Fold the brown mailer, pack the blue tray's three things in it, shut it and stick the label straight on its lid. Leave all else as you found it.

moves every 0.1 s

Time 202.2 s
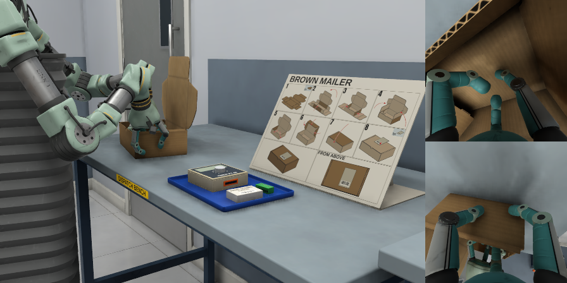C512 R450574588507589545401503510056t500468647i529516646m464521647e418553505 L442579631503600493465508593014t500507650i517491608m483490609e377534664

R498500500497501495500t500506500i496498500 L497485498t500515505e506493503
R498499500497501496500t500506499i496498500 L498473500499500500500t500511504e507487509
R498500500497501496500t500507499i496498500m501500500 L502458499491499497500t500502500e504484514
R499499499497501495500t500507499i496498500m501500500 L506449496483499493500t500486495e498484516
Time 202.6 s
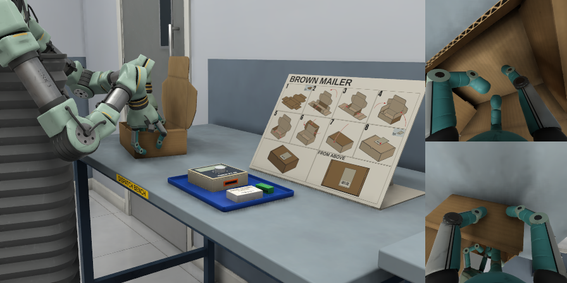C512 R450575588512590541401508511050t500473647i525514647m462521647e417554506 L442573630504600491465510593022t500520655i517491608m483490609e379531666

R499499499497501495500i496497500 L510449490476499490500t500483494e492493511
R498499498497501495500t500506500i496497500 L512455482472501488500t500485494e490503502
R499500498497502495500t500506500i496497500m501500500 L513467470471504486500t500491496e490518489
R499500497497502495500t500506500i495498500 L514479459471506484500e492530475
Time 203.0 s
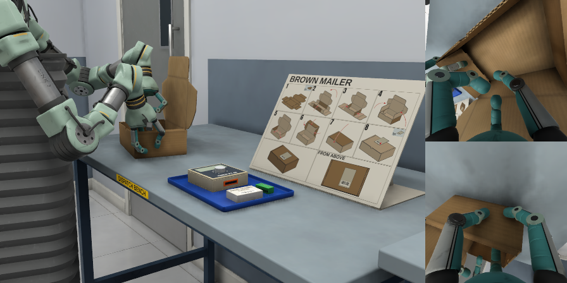C512 R450575587517591538402514512043t500478647i520511647m462522647e417554507 L446558625515592464468539587010t500502648i517491608m483490609e376530668

R500499497497502495500t500507499i495498500m501500500 L515489450472508483500e493538463
R500499497497502495500t500507499i495498500 L515494448474508483500e495539457
R500499497497502495500t500507499i495497500m501500500 L511496461481506487500e497529465
R499499498497501495500t500506500i495497500 L506498477
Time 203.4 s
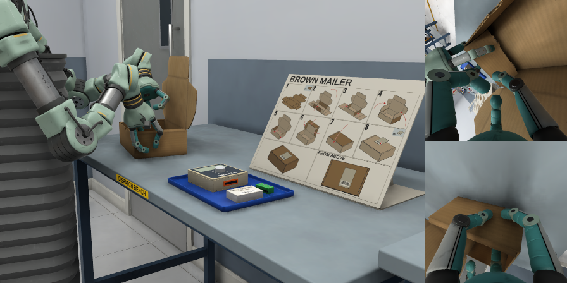C512 R451575587523591535403519514036t500485647i515509647m461522647e416554508 L451555609525575438484566574009t500500647i517491608m483490609e374541657

R499499498497501496500t500506500i495497500
Rt500506499i495497500m501500500
Rt500507499i495497500
Rt500507499i495497500
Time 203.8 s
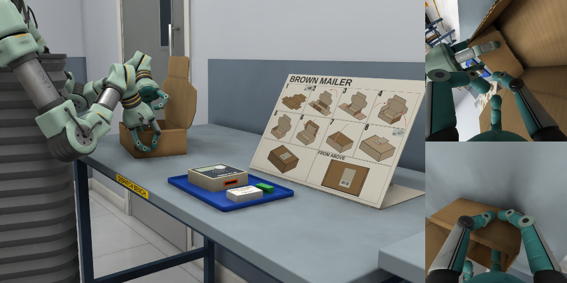C512 R451575586526591533404523514029t500490647i510506647m460523647e415555508 L452555607527572435487569571009t500500647i517491608m483490609e373543655

Rt500506499i494497499m501500500
Rt500503499i498499499m502499500
Rt500510493i488493491m514492497
Rt500519487i478487482m526485492
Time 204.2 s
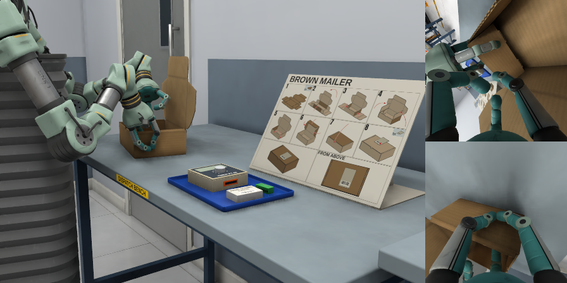C512 R451575586526591533404523514024t500493647i507504647m461523646e415555508 L452555607527572435487569571009t500500647i517491608m483490609e373543655

Rt500524483i472483475m533480487
Rt500521485i474483477m526484489
Rt500522486i473482477m521487491
R499498497m519489491
